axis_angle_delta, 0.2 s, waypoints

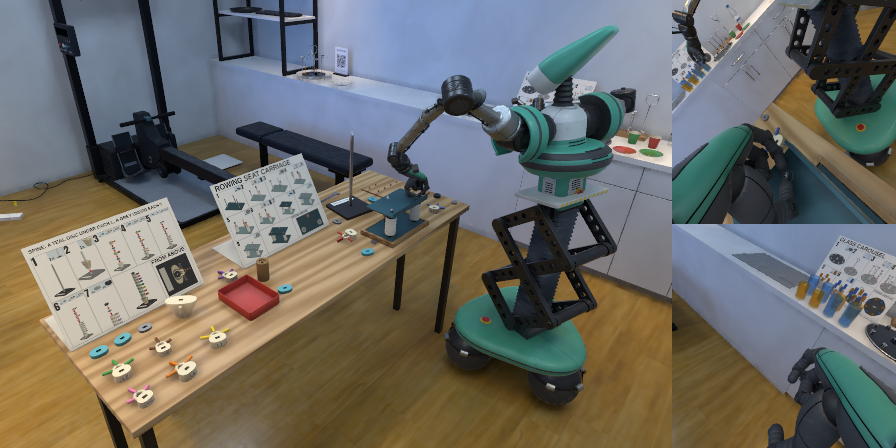R 547 -362 169, 27 22 -94, 64 -77 1, 34, tips 16 13 110, 15 80 110, 6 44 74, -10 40 66, -21 39 60. L 288 431 122, 0 0 -100, 0 100 0, 5, tips 17 -32 107, 20 -61 107, 7 -43 71, -10 -40 64, -21 -39 58. Base. Camera -1008 1512 940, 76 -43 -49, -49 -87 1

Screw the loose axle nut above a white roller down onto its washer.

right position: 0.0 -0.1 0.0; gripper: 3.5; thumb: 0.0 0.0 0.0; index: 0.0 0.0 0.0; middle: 0.0 0.0 0.0; ring: 0.0 0.0 -0.1; little: 0.0 0.0 -0.1
left position: -0.2 0.2 0.1; rotation: 0.00 0.00 1.00 43.1; gripper: 0.9; thumb: 0.0 0.2 -0.1; index: -0.2 -0.3 0.0; middle: 0.0 0.0 0.2; ring: 0.0 0.0 0.1; little: 0.0 0.0 0.1
base: 0.0 0.0 0.0
